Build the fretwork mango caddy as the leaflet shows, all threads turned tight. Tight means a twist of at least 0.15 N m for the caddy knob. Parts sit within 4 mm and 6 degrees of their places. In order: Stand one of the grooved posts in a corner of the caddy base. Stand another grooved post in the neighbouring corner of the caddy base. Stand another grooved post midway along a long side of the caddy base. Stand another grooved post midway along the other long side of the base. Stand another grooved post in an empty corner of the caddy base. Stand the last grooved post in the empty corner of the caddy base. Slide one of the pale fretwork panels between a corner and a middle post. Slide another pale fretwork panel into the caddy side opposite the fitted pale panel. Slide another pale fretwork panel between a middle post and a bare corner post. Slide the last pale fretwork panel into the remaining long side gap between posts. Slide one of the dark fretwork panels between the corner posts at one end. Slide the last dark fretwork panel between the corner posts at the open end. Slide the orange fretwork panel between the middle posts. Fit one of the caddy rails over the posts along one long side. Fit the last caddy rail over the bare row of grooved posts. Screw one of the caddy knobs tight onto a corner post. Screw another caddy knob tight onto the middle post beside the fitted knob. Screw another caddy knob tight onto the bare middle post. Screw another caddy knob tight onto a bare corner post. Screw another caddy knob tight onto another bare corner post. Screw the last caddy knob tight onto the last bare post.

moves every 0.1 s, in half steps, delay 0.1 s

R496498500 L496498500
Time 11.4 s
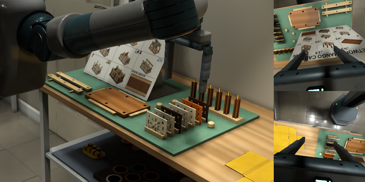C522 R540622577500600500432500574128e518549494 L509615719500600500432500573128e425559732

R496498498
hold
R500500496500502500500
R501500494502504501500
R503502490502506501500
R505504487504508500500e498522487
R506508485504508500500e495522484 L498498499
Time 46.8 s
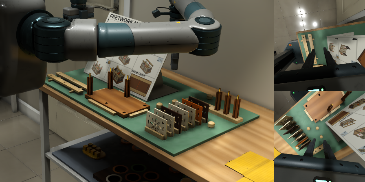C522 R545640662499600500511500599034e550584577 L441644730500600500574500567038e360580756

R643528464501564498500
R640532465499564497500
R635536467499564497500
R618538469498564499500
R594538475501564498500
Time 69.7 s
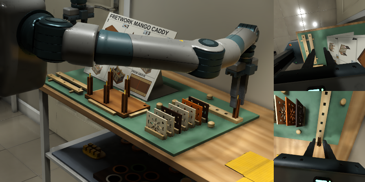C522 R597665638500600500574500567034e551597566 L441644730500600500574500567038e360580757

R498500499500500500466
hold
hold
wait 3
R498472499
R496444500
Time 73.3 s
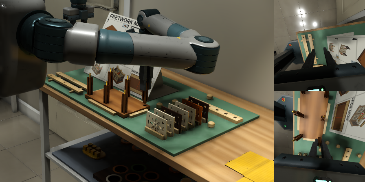C522 R513659655500600500574500567015e549598578 L441644730500600500574500567038e360581757

hold
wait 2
R498504499
R499510497
R499518497
R499520497
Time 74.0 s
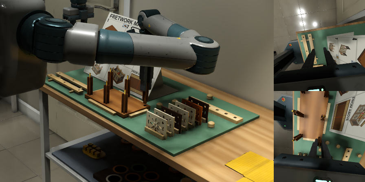C522 R513660655500600500574500567015e549599578 L441644730500600500574500567038e360581757

R499522497
R498524499
R498518499
hold
hold
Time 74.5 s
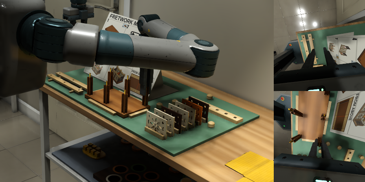C522 R513664655500600499574500567015e549601578 L441644730500600500574500567038e360581757

hold
R499502497502498501513
hold
hold
R499498497500500500500
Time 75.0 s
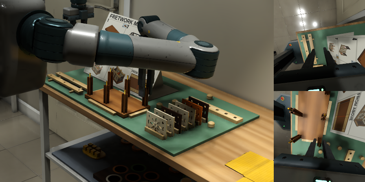C522 R513665655500600500573500568028e549601577 L441644730500600500574500567038e360581756

R498484499
R498462499
R501438498
R503418495
R515418481500500500496
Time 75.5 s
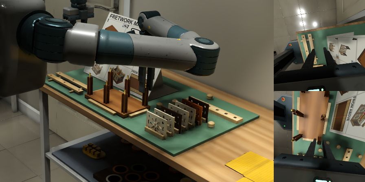C522 R513659655500600500573500568028e549599578 L441644730500600500574500567038e360581757

R532428460
R555452434
R572476414
R584498400
R590514394
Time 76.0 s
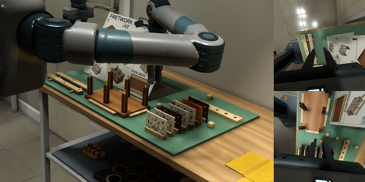C522 R522648645500600500573500568024e551593568 L441644730500600500574500567038e360581757

R590524394500500500497e492502374
R585534398
R573538412
R557540430
R538532454
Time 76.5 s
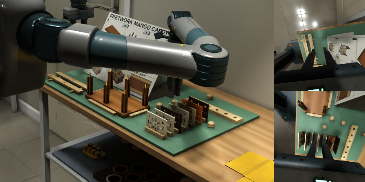C522 R539654626499600500573500568021e549594543 L441644730500600500574500567038e360580757

R520520474
hold
hold
hold
hold
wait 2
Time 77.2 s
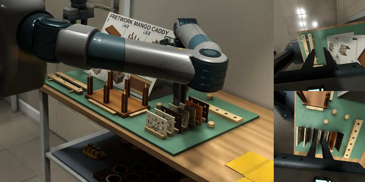C522 R542658621500600500573500568021e548595536 L441644730500600500574500567038e360580757

R497498501
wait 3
R498520499500502500500
R498540499
R498552499498502499500
R498548499
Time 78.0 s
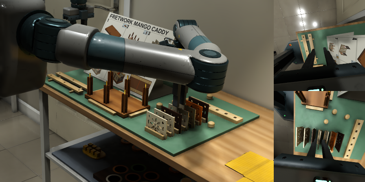C522 R542660621500600500574500567021e548596537 L441644730500600500574500567038e360580756

R497534501
hold
hold
R498500499501500498479
hold
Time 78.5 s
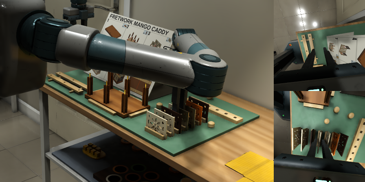C522 R542667622500600499574501567021e548599537 L441644730500600500574500567038e360580757

hold
hold
hold
hold
R498474499
R495446502
